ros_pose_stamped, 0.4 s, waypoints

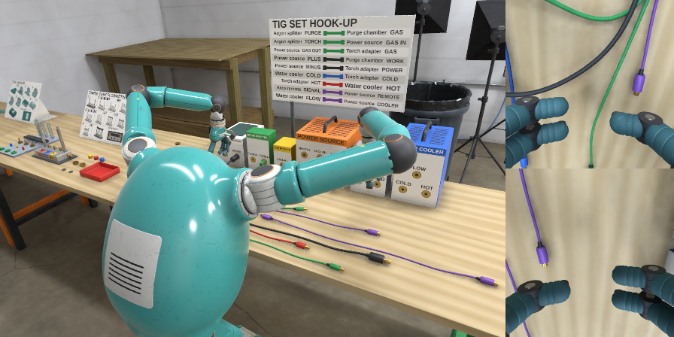R 499 -401 142, 1 -12 -99, 100 2 1, 34, tips 0 -25 129, 12 26 130, -12 26 130. L 474 242 135, 0 12 -99, -100 -3 0, 34, tips 0 25 129, 12 -25 130, -12 -25 130. Base. Camera -609 -658 762, 74 50 -44, 53 -85 -7
right_pose: {position: {x: 0.4993, y: -0.4015, z: 0.1416}, orientation: {x: 0.699, y: 0.713, z: -0.039, w: 0.047}}
right_gripper: {position: 0.0337}
right_thumb: {thumb_x: 0.0000, thumb_y: -0.0247, thumb_z: 0.1288}
right_index: {index_x: 0.0115, index_y: 0.0262, index_z: 0.1302}
right_middle: {middle_x: -0.0115, middle_y: 0.0259, middle_z: 0.1301}
left_pose: {position: {x: 0.4739, y: 0.2417, z: 0.1346}, orientation: {x: -0.717, y: 0.694, z: 0.043, w: 0.044}}
left_gripper: {position: 0.0336}
left_thumb: {thumb_x: 0.0000, thumb_y: 0.0254, thumb_z: 0.1289}
left_index: {index_x: 0.0115, index_y: -0.0254, index_z: 0.1304}
left_middle: {middle_x: -0.0115, middle_y: -0.0253, middle_z: 0.1303}
base: {forward: 0.0000, left: 0.0000, turn_left: 0.000}

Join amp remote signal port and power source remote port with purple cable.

right_pose: {position: {x: 0.4516, y: -0.4246, z: 0.0899}, orientation: {x: 0.696, y: 0.716, z: -0.039, w: 0.048}}
right_gripper: {position: 0.0186}
right_thumb: {thumb_x: 0.0000, thumb_y: -0.0162, thumb_z: 0.1260}
right_index: {index_x: 0.0115, index_y: 0.0188, index_z: 0.1283}
right_middle: {middle_x: -0.0115, middle_y: 0.0201, middle_z: 0.1281}
left_pose: {position: {x: 0.4086, y: 0.2820, z: 0.0711}, orientation: {x: -0.717, y: 0.694, z: 0.043, w: 0.043}}
left_gripper: {position: 0.0268}
left_thumb: {thumb_x: 0.0000, thumb_y: 0.0229, thumb_z: 0.1277}
left_index: {index_x: 0.0115, index_y: -0.0221, index_z: 0.1294}
left_middle: {middle_x: -0.0115, middle_y: -0.0231, middle_z: 0.1291}
